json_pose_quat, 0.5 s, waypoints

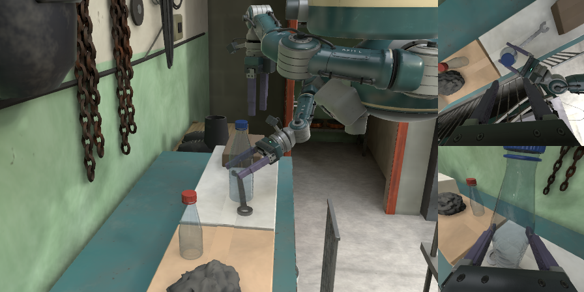R 407 -29 212, 77 51 -37, 55 -83 0, 67. L 349 -26 393, 0 0 -100, -39 -92 0, 54. Camera 286 1020 665, 15 -93 -34, -99 -15 -1
{"right": {"position": [0.407, -0.029, 0.212], "rotation": [0.163, -0.794, -0.239, -0.535], "gripper": 0.067}, "left": {"position": [0.349, -0.026, 0.393], "rotation": [0.001, -0.980, 0.200, 0.000], "gripper": 0.054}}

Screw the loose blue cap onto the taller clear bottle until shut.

{"right": {"position": [0.480, -0.052, 0.214], "rotation": [0.204, -0.772, -0.301, -0.522], "gripper": 0.060}}
